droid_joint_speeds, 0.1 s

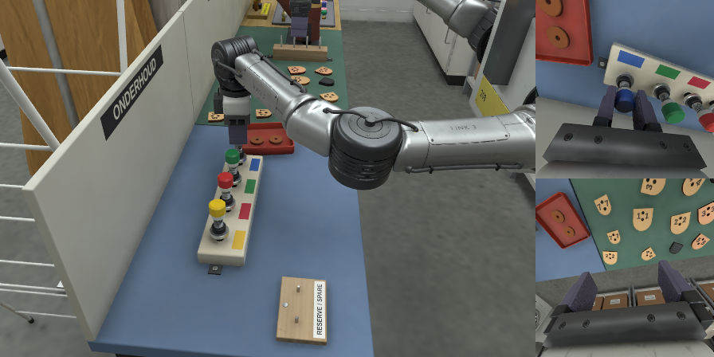R joints 112 43 -93 95 -73 100 -126, 528 -228 242, 0 0 -100, 0 -100 0, 94. L joints 89 19 -80 68 85 -98 -123, 639 103 109, 0 0 -100, -14 99 0, 29. Torso joints 183. Camera 497 900 608, 8 -79 -61, -99 -10 1

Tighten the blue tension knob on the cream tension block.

[0.00, 0.01, 0.00, 0.01, 0.00, 0.00, 0.01, 0.00, 0.00, 0.01, 0.00, 0.02, 0.00, 0.00, 0.01, 0.37, 0.000]
